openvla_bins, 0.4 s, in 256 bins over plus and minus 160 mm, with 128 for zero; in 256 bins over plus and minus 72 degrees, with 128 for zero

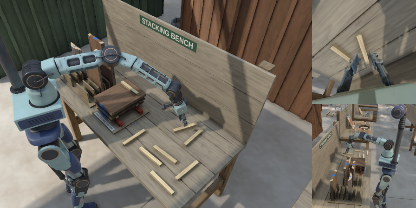R 160 98 1452, 25 62 75, -38 -65 66, 42. Base. Camera 1144, 1 -72 -69

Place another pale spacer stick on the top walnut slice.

138 149 154 128 128 128 78 128 128 128
